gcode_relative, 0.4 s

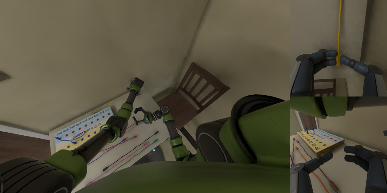R 389 10 113, 46 88 -15, 89 -44 10, 25, tips 0 -21 130, 12 20 131, -12 20 131. L 650 -52 15, 0 0 -100, 98 19 0, 5, tips 0 11 128, 12 -10 130, -12 -11 130. Base. Camera 101 -16 805, 52 -12 -84, -22 -98 0

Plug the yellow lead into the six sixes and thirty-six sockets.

T2 G91 G1 X0.3 Y-0.1 Z0.7 A0.0 B0.0 C0.0 S0.0
